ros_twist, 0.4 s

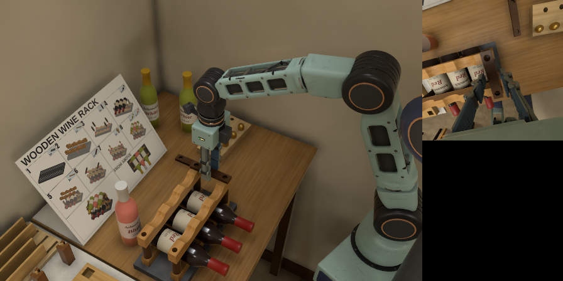R 458 200 168, 0 0 -100, 34 -94 0, 36. Base. Camera -145 724 1070, 53 -47 -71, -65 -76 0

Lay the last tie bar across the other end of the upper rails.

twist: {linear: {x: 0.002, y: -0.002, z: 0.030}, angular: {x: 0.00, y: 0.00, z: 0.00}}
gripper: {position: 0.036}
cmd_vel: {linear: {x: 0.000, y: 0.000}, angular: {z: 0.000}}
